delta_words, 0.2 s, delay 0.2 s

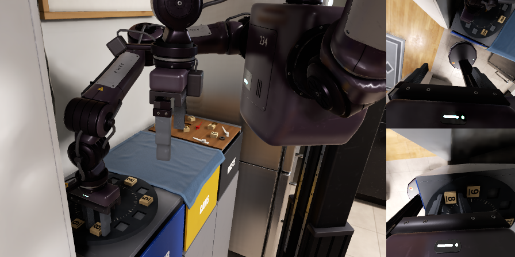R -203 506 539, 0 100 0, -91 0 42, 37. L -25 212 445, 0 100 0, 15 0 99, 110. Base. Camera 553, 2 40 91, 100 -5 0

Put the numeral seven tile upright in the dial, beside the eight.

R right 1 up 42 away 12 L right 0 B500500500
